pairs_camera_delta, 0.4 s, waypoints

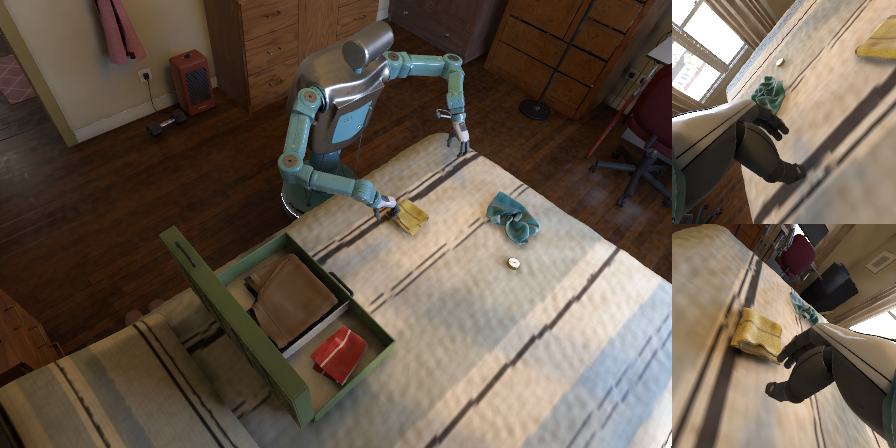R 196 -32 1695, 4 63 78, 96 -25 15, 36, tips 15 21 124, 21 72 125, 4 72 125. L 535 -336 1911, -10 58 81, -54 -71 45, 54, tips 15 -12 125, 21 -81 125, 4 -81 126. Base. Camera 1409, 7 -61 -79

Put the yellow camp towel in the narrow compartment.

R: position x=-21 y=-3 z=-14 rotation rx=+0.3 ry=+2.7 rz=+5.0 grip=+1 thumb thumb_x=+0 thumb_y=-1 thumb_z=+0 index index_x=-1 index_y=+1 index_z=+0 middle middle_x=+0 middle_y=+1 middle_z=+0 | L: position x=-106 y=+85 z=-62 rotation rx=-4.6 ry=+2.0 rz=-2.8 grip=+1 thumb thumb_x=+0 thumb_y=+0 thumb_z=+0 index index_x=+0 index_y=+0 index_z=+0 middle middle_x=+0 middle_y=+0 middle_z=+0 | base forward=+0 left=+0 turn_left=+0.0
